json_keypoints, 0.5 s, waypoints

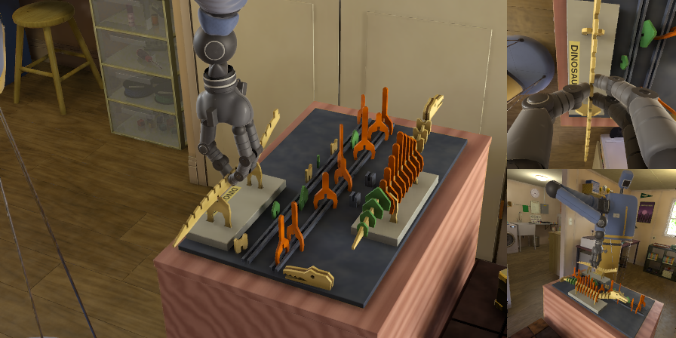R 557 -286 115, 4 -4 -100, 71 -70 6, 0, tips 0 -11 176, 15 10 178, -15 9 178. Base. Camera 284 -1552 927, 20 82 -53, 96 -27 -5
{"arm": {"points": [551.7, -282.0, 235.2, 549.7, -279.3, 114.8, 564.0, -293.3, 116.0], "thumb": [0.0, -11.2, 175.7], "index": [15.2, 9.6, 177.8], "middle": [-15.2, 9.5, 177.6]}, "base": [0.0, 0.0, 0.000]}

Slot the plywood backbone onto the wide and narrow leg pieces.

{"arm": {"points": [550.1, -281.5, 226.5, 549.5, -279.5, 106.1, 563.7, -293.5, 107.4], "thumb": [0.0, 10.8, 164.6], "index": [15.2, -9.8, 168.4], "middle": [-15.2, -9.7, 168.4]}}
